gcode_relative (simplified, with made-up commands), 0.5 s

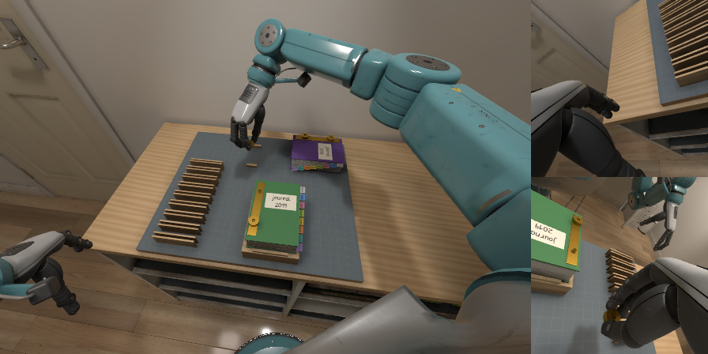R 573 -157 148, 1 1 -100, -43 90 1, 13, tips 15 32 124, 24 60 126, 6 60 125. L 411 237 102, -8 0 -100, -100 0 8, 96, tips 15 12 123, 21 -106 124, 4 -106 125. Base. Head -23 50. Camera 176 -30 508, 59 -25 -77, -39 -92 0

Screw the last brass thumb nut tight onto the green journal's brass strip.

T1 G91 G1 X-47.0 Y9.7 Z0.6 A-0.1 B-0.1 C40.8 S0.0
